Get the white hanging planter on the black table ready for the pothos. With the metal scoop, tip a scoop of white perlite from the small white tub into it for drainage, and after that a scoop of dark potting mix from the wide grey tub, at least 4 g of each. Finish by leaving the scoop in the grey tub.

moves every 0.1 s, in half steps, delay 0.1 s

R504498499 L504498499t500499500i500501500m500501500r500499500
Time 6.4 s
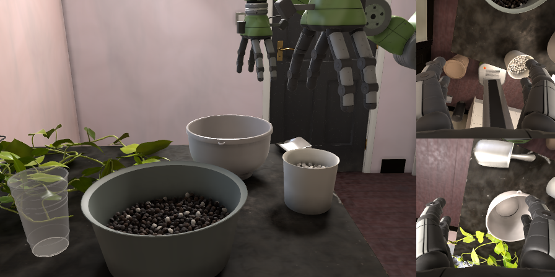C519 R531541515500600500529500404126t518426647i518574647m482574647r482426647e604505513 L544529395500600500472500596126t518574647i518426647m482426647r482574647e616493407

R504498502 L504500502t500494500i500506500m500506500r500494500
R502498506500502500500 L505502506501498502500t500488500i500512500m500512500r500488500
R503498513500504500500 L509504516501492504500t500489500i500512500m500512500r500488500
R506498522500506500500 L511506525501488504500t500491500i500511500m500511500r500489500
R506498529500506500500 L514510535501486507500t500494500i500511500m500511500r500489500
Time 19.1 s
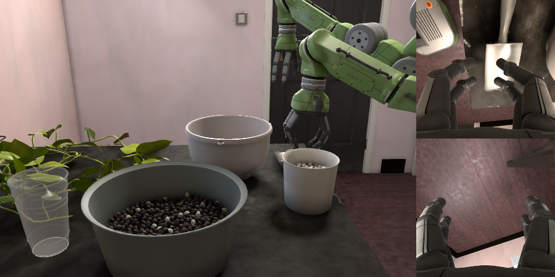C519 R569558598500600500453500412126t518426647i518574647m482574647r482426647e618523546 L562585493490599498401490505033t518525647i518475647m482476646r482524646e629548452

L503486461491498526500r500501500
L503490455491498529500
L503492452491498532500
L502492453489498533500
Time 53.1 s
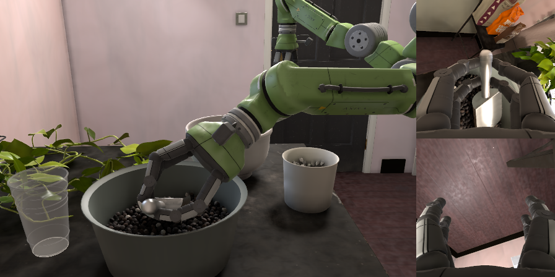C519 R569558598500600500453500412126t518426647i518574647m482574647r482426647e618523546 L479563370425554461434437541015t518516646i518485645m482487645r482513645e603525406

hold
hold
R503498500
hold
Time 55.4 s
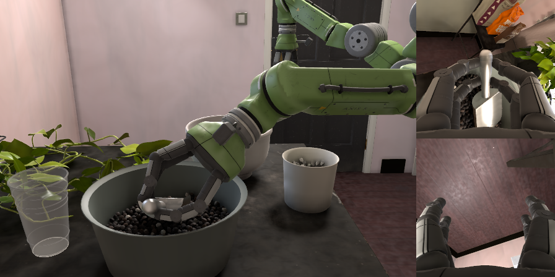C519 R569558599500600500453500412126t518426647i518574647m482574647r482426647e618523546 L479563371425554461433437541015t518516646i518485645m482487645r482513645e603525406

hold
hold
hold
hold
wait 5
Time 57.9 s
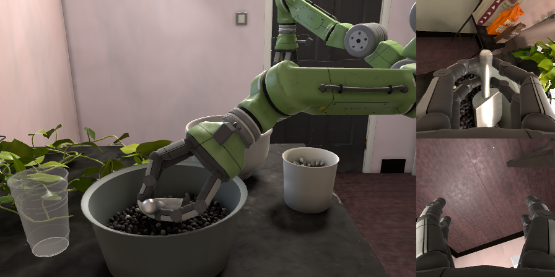C519 R569558599500600500453500412126t518426647i518574647m482574647r482426647e618523546 L479563371425554461433437541018t518517647i518483646m482486646r482515646e603525406

Lt500501500i500498500m500499500r500501499
Lt500503499i500497499m500497499r500503499
Lt500509500i500490500m500488500r500511500
Lt500509500
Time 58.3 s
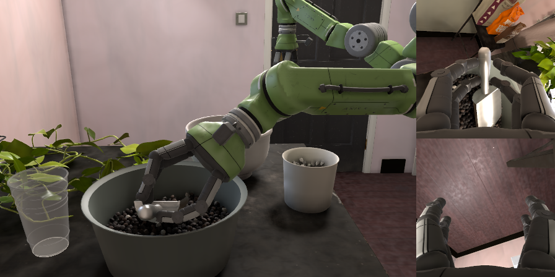C519 R569558599500600500453500412126t518426647i518574647m482574647r482426647e618523546 L479563371425554461433437541023t518520646i518480646m482483646r482517646e603525406

Lm500491501
hold
Lr500502500
hold
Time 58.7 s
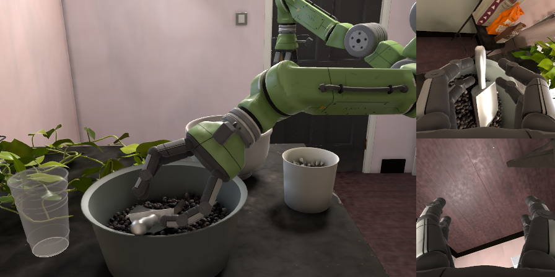C519 R569558599500600500453500412126t518426647i518574647m482574647r482426647e618523546 L479563371425554461434437541039t518528647i518472646m482473646r482527646e603525406

L507496499
L511492504e505510503
L519488507e512524505
Re497498500 L525480510t500501500i500499500m500498500r500502500e519534507
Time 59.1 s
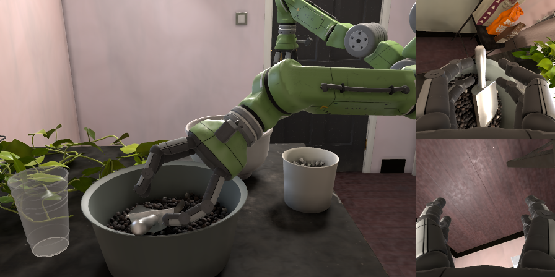C519 R569558598500600500453500412126t518426647i518574647m482574647r482426647e618523546 L480562371425554461433437541040t518528647i518472646m482473646r482528646e604526406

L532472512t500507500i500493500m500492500r500507500e521528509
L536464514t500512500i500488500m500487500r500512500
L540452518t500516500i500483500m500483500r500516500
L544442520t500518500i500482500m500482500r500518500
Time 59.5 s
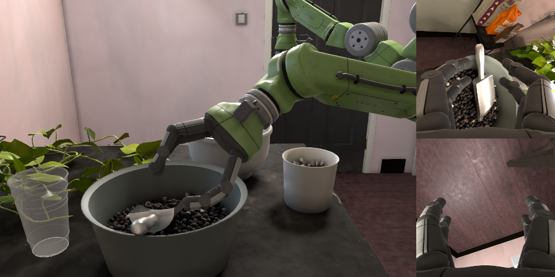C519 R569558599500600500453500412126t518426647i518574647m482574647r482426647e618523546 L487556375425554461434437541056t518537647i518464646m482464647r482536646e610532408

L543430519t500518500i500481500m500481500r500519500
L541422520t500517500i500481500m500481500r500519500
L538418517t500516500i500481500m500482500r500519500
L533420514t500515501i500482500m500482500r500518500
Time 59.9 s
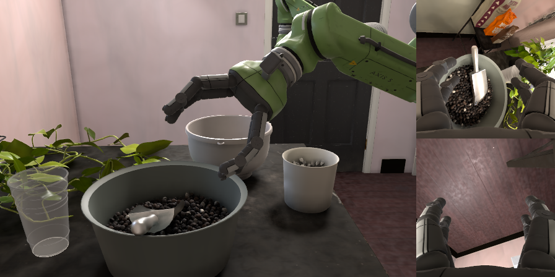C519 R569558599500600500453500412126t518426647i518574647m482574647r482426647e618523546 L496540379425553461434437541102t518559647i518441647m482441647r482559647e616531410

L523438509
L515458505t500506500
L508480501t500505499
Lt500502499
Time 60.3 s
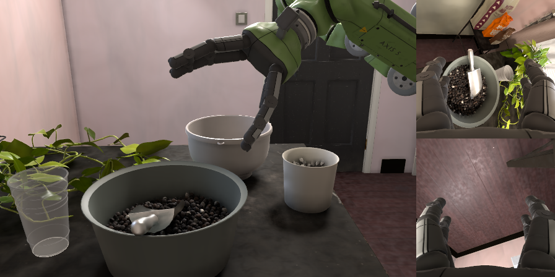C519 R569558599500600500453500412126t518426647i518574647m482574647r482426647e618523546 L500529382425554461434437541126t518572647i518426647m482426647r482574647e617527412

hold
hold
L504498499
hold
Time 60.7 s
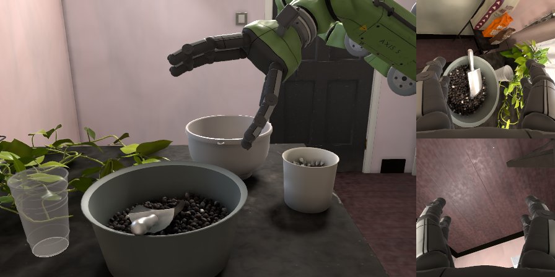C519 R569558598500600500453500412126t518426647i518574647m482574647r482426647e618523546 L500529381425554461433437541126t518574647i518426647m482426647r482574647e617526412

hold
hold
hold
hold
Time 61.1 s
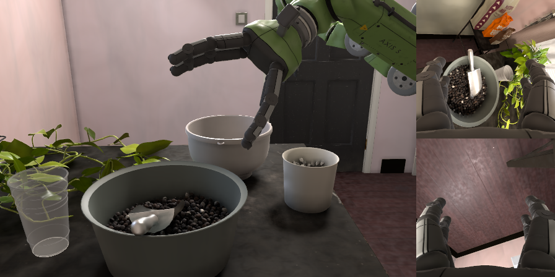C519 R569558599500600500453500412126t518426647i518574647m482574647r482426647e618523546 L500529381425554461433437541126t518574647i518426647m482426647r482574647e617526412

hold
hold
hold
hold
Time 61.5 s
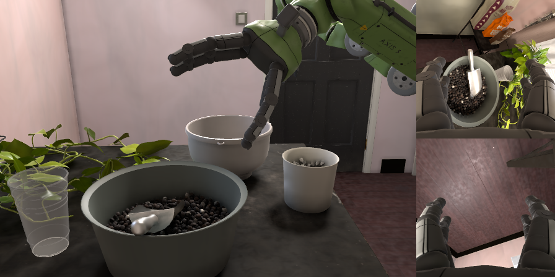C519 R569558599500600500453500412126t518426647i518574647m482574647r482426647e618523546 L500529381425554461433437541126t518574647i518426647m482426647r482574647e617526412

hold
hold
hold
hold
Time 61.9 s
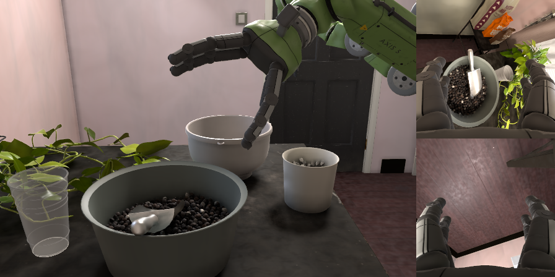C519 R569558599500600500453500412126t518426647i518574647m482574647r482426647e618523546 L500529381425554461433437541126t518574647i518426647m482426647r482574647e617526412

done
